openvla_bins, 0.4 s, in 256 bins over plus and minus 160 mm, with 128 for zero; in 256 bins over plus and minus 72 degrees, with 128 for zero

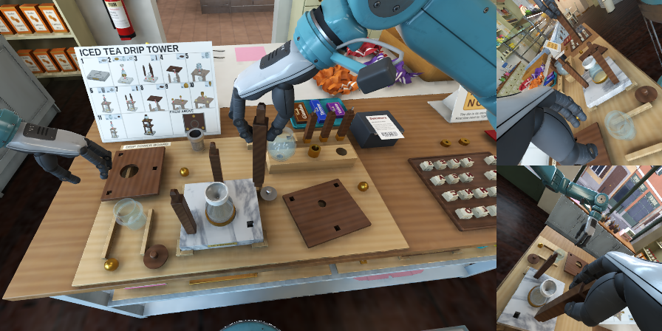R 19 -53 353, 0 63 78, -98 -15 12, 16, tips 15 30 124, 24 61 125, 7 61 125. L -339 20 468, 0 63 78, -93 28 -22, 39, tips 15 -20 124, 24 -74 125, 6 -74 126. Base. Camera 1320, 0 -63 -78

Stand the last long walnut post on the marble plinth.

119 173 152 128 117 114 4 128 128 128 128 128 128 128 128 128 128 128 128 128 128 128 104 128 128 128 128 128 128 128 128 128 128 128 128
